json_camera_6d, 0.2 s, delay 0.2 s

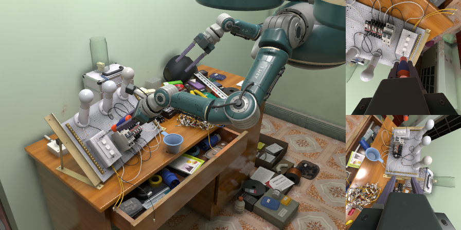R 40 -201 1273, -71 67 23, -69 -72 -2, 42. L -170 31 1058, -67 38 64, -21 74 -65, 25. Camera 909, 0 -86 -51
{"right": {"position": [0.040, -0.201, 1.273], "rotation": [-0.151, 0.171, -0.974, -0.691, -0.723, -0.020], "gripper": 0.042}, "left": {"position": [-0.170, 0.031, 1.058], "rotation": [0.714, 0.564, 0.415, -0.206, 0.736, -0.645], "gripper": 0.025}}

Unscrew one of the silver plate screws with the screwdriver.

{"right": {"position": [0.040, -0.201, 1.273], "rotation": [-0.152, 0.172, -0.973, -0.691, -0.722, -0.020], "gripper": 0.042}, "left": {"position": [-0.170, 0.032, 1.056], "rotation": [0.211, 0.931, -0.296, -0.714, -0.060, -0.698], "gripper": 0.000}}
